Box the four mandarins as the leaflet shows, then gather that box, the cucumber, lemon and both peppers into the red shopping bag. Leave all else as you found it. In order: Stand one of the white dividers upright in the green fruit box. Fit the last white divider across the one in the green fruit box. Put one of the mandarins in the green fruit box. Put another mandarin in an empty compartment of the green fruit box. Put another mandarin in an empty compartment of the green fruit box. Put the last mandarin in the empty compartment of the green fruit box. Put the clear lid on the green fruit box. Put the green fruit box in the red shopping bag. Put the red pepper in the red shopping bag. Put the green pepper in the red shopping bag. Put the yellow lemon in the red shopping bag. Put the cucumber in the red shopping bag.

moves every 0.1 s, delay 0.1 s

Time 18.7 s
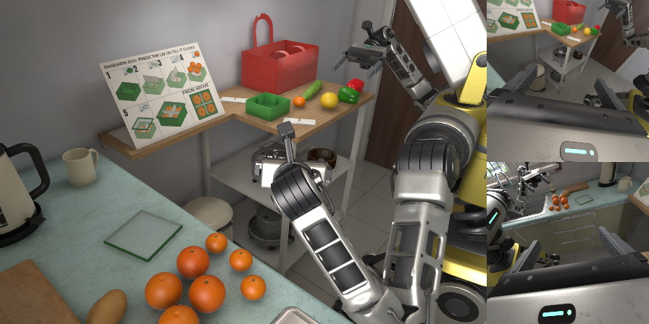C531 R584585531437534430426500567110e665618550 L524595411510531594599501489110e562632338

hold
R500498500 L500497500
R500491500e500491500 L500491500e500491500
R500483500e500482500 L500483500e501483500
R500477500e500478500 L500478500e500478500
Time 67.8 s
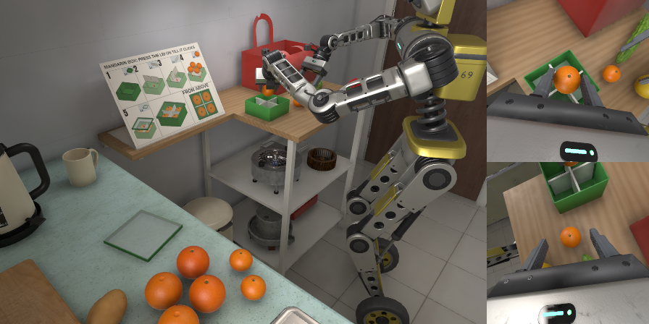C531 R562628615450578461439500579080e655576665 L524624600499572570600500502050e561601502

L499506523500498500500
L498507523500498500500
L499511515
L499514507
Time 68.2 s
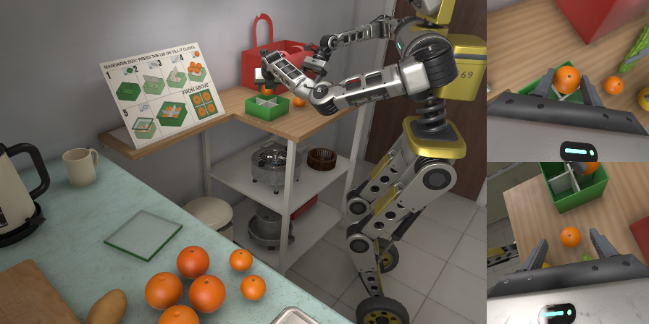C531 R562628616450578461439500579080e655576665 L524627609497572569600500504050e563598510

L500515502
L500513500
L500508499
L500502500500500500510
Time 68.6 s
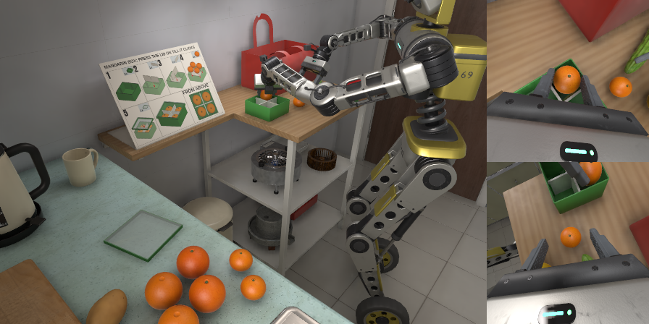C531 R562628616450578461439500579080e655576665 L524633610497572569600500504050e564600511

L500500500500500500508
hold
hold
hold
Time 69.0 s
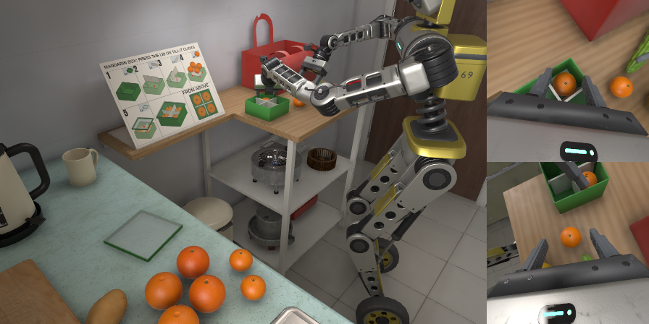C531 R562628616450578461439500579080e655576665 L524633610497572569600500504058e564600511

hold
hold
hold
hold
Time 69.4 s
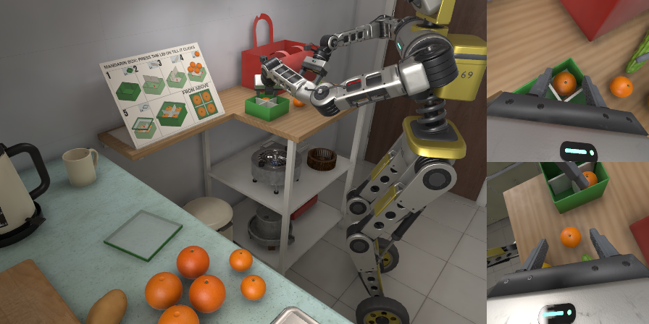C531 R562628616450578461439500579080e655576665 L524633610497572569600500504058e564600511

hold
hold
L500498500
L500488498e499499499
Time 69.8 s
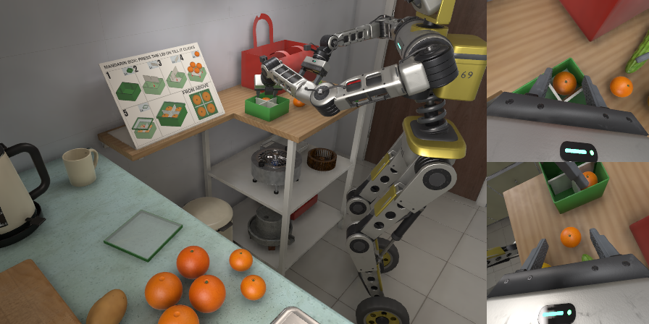C531 R562628616450578461439500579080e655576665 L524633610497572569600500504058e564600511

R499500500501499500500 L499478493500498500522e496499494
L497478477500493500500
R499500500 L494484460500487500500
L492494447500481500500
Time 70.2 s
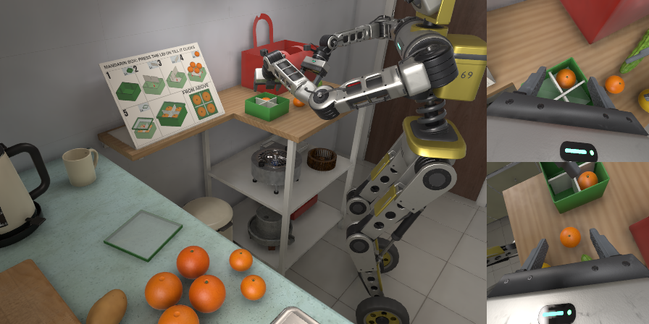C531 R562628616451578461438500579080e655576665 L522624600490572569599500515080e561602501

L492502440500479500500
L491505438500478499500e509520448
L491506437500477499500e513517452
L491506437500477500500e515513454
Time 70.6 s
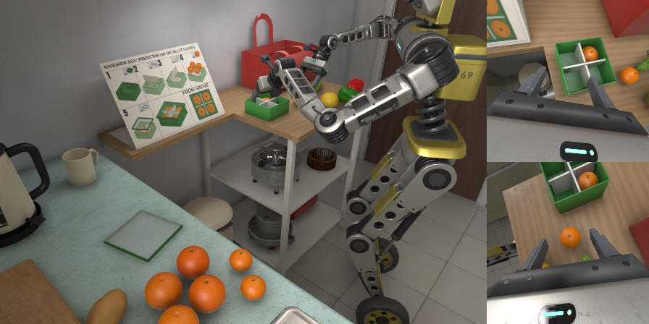C531 R562628616451578461438500579080e655576665 L518625573468572562589500547080e564610478

L491506436499478500500e517510456
L491506436499478499500
L491506436500477499500
L492506435500477500500
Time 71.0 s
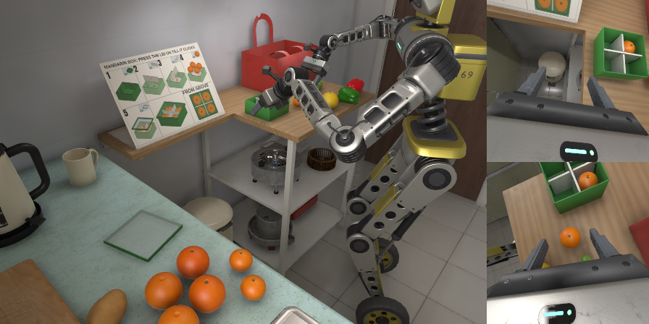C531 R562628616451578461438500579080e655576665 L514627545449572547568500573080e572614459

L492506435500478500500
L492506435499478500500
L492506435499477500500
L493505435500477500500
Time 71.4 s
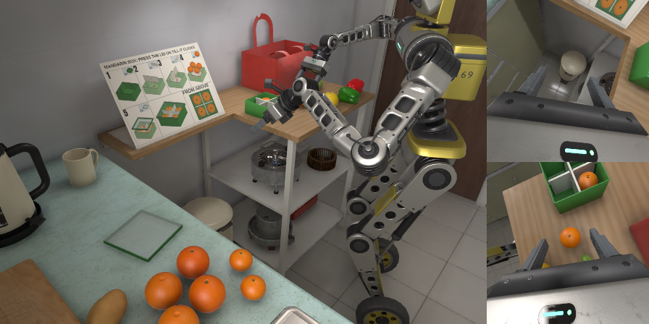C531 R562628616451578461438500579080e655576665 L511629517436572527539500592080e582613443

L493505435500478500500
L493505435499478500500
L494505435499477500500
L495505435500477500500
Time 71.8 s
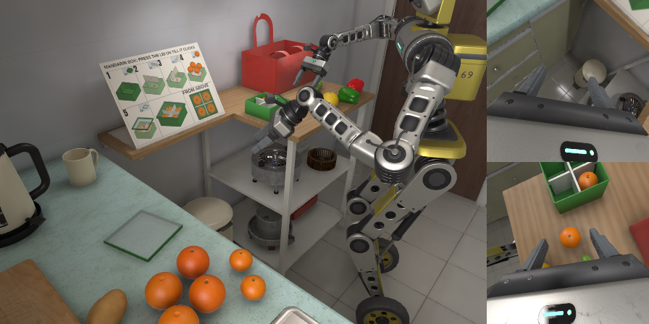C531 R562628616451578461438500579080e655576665 L508631488431572504506500600080e591608431

L495505434500478500500
L495505435499478499500
L495505435499477499500
L495505435500477500500
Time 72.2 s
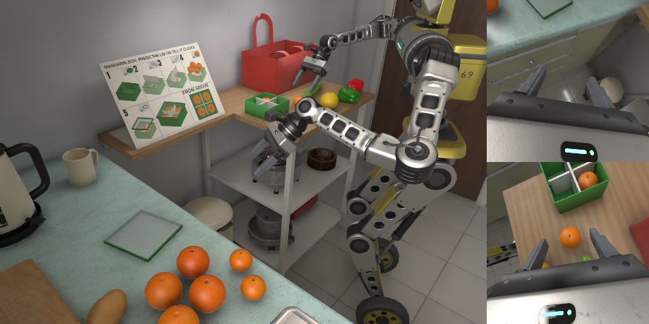C531 R562628616451578461438500579080e655576665 L505633459434572481472500596080e597602424

L496504435500478500500
L497504436499478500500
L497504436499477500500
L497505436499477500500
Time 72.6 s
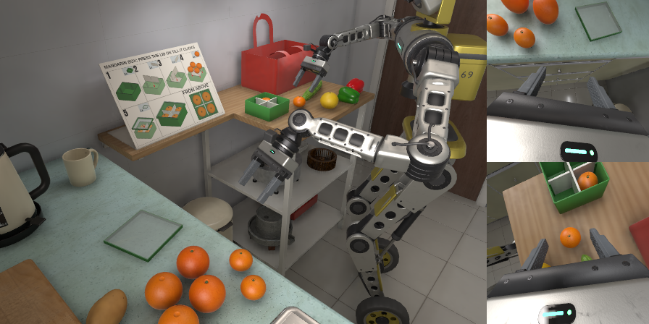C531 R562628616451578461438500579080e655576665 L504635430444572460442500581080e599599421

L497504436500478500500
L498505437500478500500e490492500
L498505438500478500500e485487500
L498504443499480500500e482490503
